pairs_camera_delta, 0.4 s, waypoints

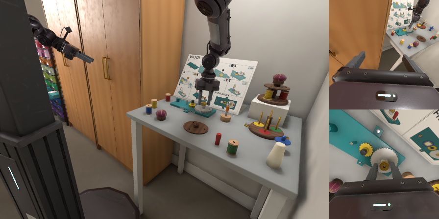R 206 -36 828, -5 91 40, 100 4 3, 37. L -404 -268 863, 82 40 42, 30 32 -90, 110. Base. Camera 347, 5 -91 -40

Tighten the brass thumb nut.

R: position x=+1 y=+0 z=-1 rotation rx=+1.3 ry=-18.4 rz=-8.0 | L: position x=-1 y=+0 z=+0 rotation rx=+0.1 ry=+0.0 rz=+0.0 | base forward=+0 left=+0 turn_left=+0.1
